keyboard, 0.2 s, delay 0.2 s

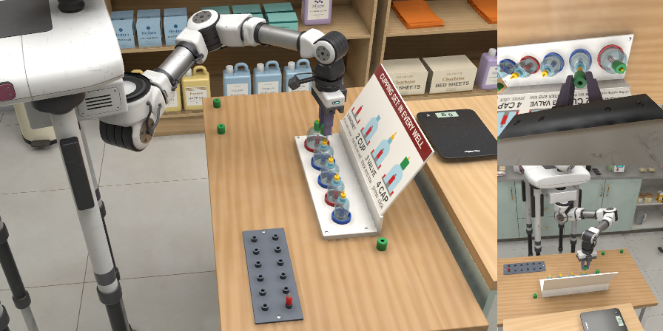R 183 856 1264, 0 100 -1, -24 1 97, 22. Base. Camera 991, -1 61 79, 100 2 0

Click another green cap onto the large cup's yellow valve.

> f4 x22
